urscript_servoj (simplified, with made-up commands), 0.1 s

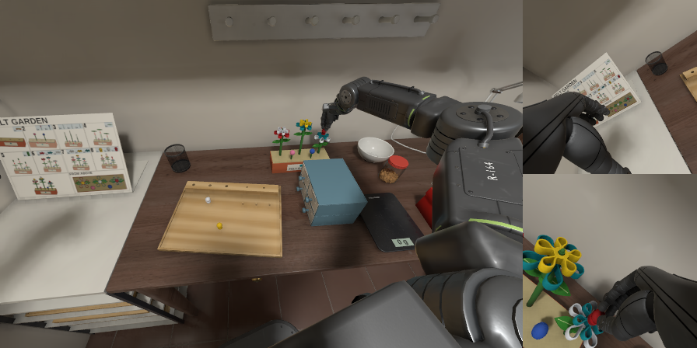R joints 101 58 -113 61 88 -46 23, 642 -494 190, 0 0 -100, 96 -26 0, 4, tips 13 31 104, 19 47 105, 6 48 106, -8 34 52, -18 33 47. L joints 156 77 -134 119 88 -74 40, 459 336 353, 0 0 -100, -100 0 0, 81, tips 13 10 103, 18 -89 104, 3 -90 105, -11 -90 102, -24 -88 86. Torso joints 671. Base. Head -21 46. Camera 128 -28 592, 65 -25 -72, -35 -93 0
right: servoj([1.7675, 1.0158, -1.9733, 1.0705, 1.5377, -0.7992, 0.3962])
right: rq_move(243)
right: set_thumb([0.013, 0.031, 0.104])
right: set_index([0.019, 0.047, 0.105])
right: set_middle([0.006, 0.048, 0.106])
right: set_ring([-0.008, 0.034, 0.052])
right: set_little([-0.018, 0.033, 0.047])
left: servoj([2.7291, 1.3444, -2.3319, 2.0755, 1.5431, -1.2909, 0.6934])
left: rq_move(0)
left: set_thumb([0.013, 0.010, 0.103])
left: set_index([0.018, -0.089, 0.104])
left: set_middle([0.003, -0.090, 0.105])
left: set_ring([-0.011, -0.090, 0.102])
left: set_little([-0.024, -0.088, 0.086])
set_torso([0.671])
set_base([0.000, 0.000, 0.0000])
set_head([-0.3629, 0.7997])

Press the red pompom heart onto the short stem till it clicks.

right: servoj([1.7818, 1.0215, -1.9679, 1.0775, 1.5361, -0.8177, 0.3934])
right: rq_move(255)
right: set_thumb([0.013, 0.037, 0.102])
right: set_index([0.019, 0.045, 0.105])
right: set_middle([0.005, 0.043, 0.104])
right: set_ring([-0.008, 0.035, 0.051])
right: set_little([-0.018, 0.033, 0.048])
left: servoj([2.7306, 1.3465, -2.3315, 2.0775, 1.5426, -1.2926, 0.6936])
set_base([0.000, 0.000, 0.0005])
